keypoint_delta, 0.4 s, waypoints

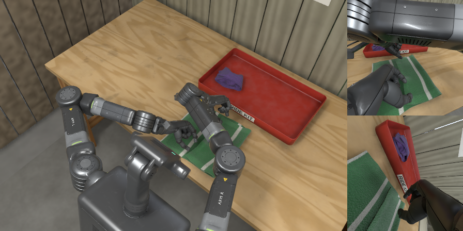R 206 1099 811, 47 81 -36, 63 -3 78, 18, tips 15 24 124, 15 70 125, 6 43 72, -10 40 66, -21 39 60. L 70 1094 682, 49 78 -39, -63 2 -77, 18, tips 15 -24 124, 15 -70 125, 6 -43 72, -10 -40 66, -22 -39 60. Base. Camera 1968, 0 80 60, 100 0 0

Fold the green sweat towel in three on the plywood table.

R525465425418542557424543564t500500500i500500500m500500502r500500500l500500500 L428444585462531535457532528t500500500i500500500m500500502r500500499l500500500 B500500500
